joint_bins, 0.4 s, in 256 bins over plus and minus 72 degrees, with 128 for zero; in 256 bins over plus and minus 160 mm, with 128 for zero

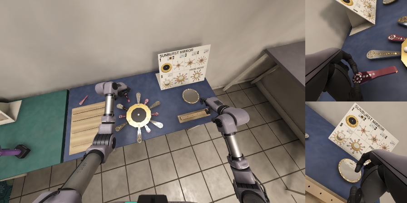R joints -6 33 121 33 -66 3, 471 -350 135, 13 4 -99, 96 25 13, 20, tips 16 22 108, 23 71 109, 5 43 74, -11 40 66, -27 38 60. L joints 30 3 72 27 -74 -43, 619 225 50, 1 0 -100, -75 66 0, 12, tips 14 -26 109, 22 -63 110, 5 -45 63, -12 -43 55, -28 -40 51. Torso joints 634. Base. Head 0 66. Camera 220 0 786, 41 0 -91, 0 -100 0

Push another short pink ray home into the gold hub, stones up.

128 128 128 128 128 128 54 128 128 128 128 128 128 128 128 128 128 128 128 128 128 128 126 127 130 129 127 125 0 128 128 128 128 128 128 128 128 128 128 128 128 128 128 128 128 128 128 128 128 128
